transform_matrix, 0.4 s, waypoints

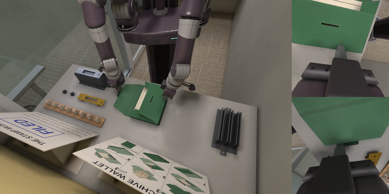R 351 -255 14, -3 -5 -100, 95 -30 -1, 0. L 437 12 46, -7 -25 -97, -95 32 -1, 0. Base. Camera 873 -5 722, -54 -11 -83, -3 99 -11
right matrix: 0.299 0.954 -0.029 0.351 0.953 -0.300 -0.051 -0.255 -0.058 -0.012 -0.998 0.014; gripper: 0.000
left matrix: -0.313 -0.947 -0.075 0.437 -0.913 0.322 -0.250 0.012 0.261 -0.010 -0.965 0.046; gripper: 0.000
base: 0.000 0.000 0.000

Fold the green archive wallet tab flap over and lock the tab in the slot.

right matrix: 0.300 0.954 -0.016 0.353 0.954 -0.300 0.000 -0.249 -0.005 -0.016 -1.000 0.024
left matrix: -0.312 -0.947 -0.079 0.435 -0.912 0.322 -0.255 0.010 0.267 -0.008 -0.964 0.044
